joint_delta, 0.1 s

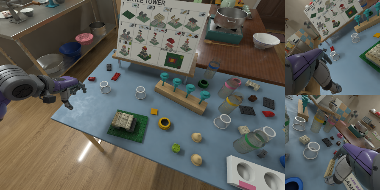R joints 16 48 41 68 73 -74 -58, 349 -614 814, 0 0 -100, 98 20 0, 38, tips 15 10 124, 15 83 125, 6 44 67, -10 41 59. L joints 46 67 -32 118 54 -57 22, 472 269 888, 0 0 -100, -94 34 -1, 50, tips 15 -2 124, 15 -91 125, 6 -44 74, -10 -40 66. Torso joints 437. Base. Head 0 52. Camera 159 0 1313, 61 0 -79, 0 -100 0

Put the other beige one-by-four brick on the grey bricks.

R497500502506500498504485t501520498i502481498m500500498r500500498 L500500500500500500500499t500500500i500499500m500500500r500500500 B500500500 E499499
